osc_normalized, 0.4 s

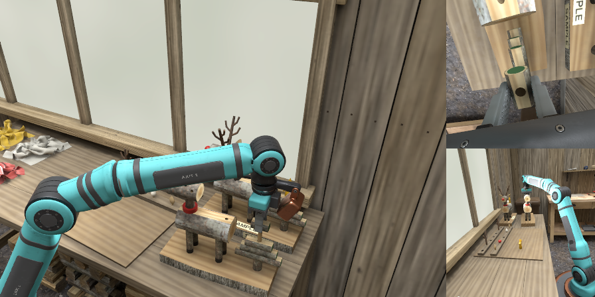R 571 -634 214, 0 0 -100, 98 19 0, 29. Base. Camera -168 -979 930, 73 47 -50, 55 -84 1

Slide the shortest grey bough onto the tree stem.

[-0.001, 0.009, 0.000, 0.000, 0.000, 0.000, 0.54, 0.000, 0.000, 0.000]
